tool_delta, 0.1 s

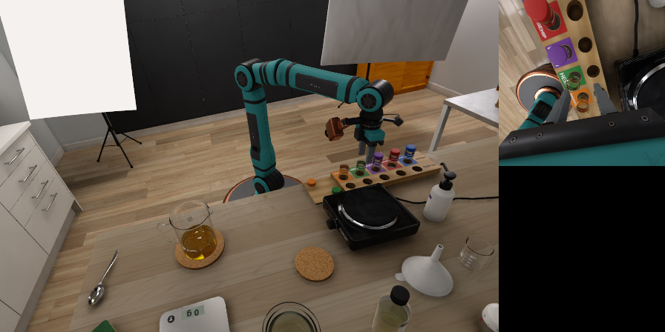R 349 578 790, 0 100 0, 12 0 -99, 44. Base. Camera 1603, -7 59 81, 99 12 0

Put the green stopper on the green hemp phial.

R439524503500500494500 B500500500
